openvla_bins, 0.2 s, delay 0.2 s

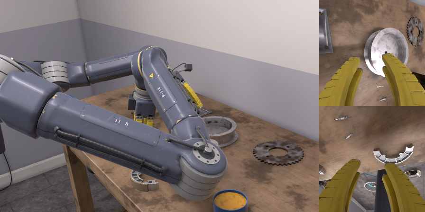R -55 102 1117, -12 88 46, 7 48 -88, 51. L 119 19 1354, 61 79 8, 39 -22 -89, 45. Camera 616, -10 -92 -38

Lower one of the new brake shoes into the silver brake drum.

130 143 114 109 167 135 116 128 128 128 128 128 128 103
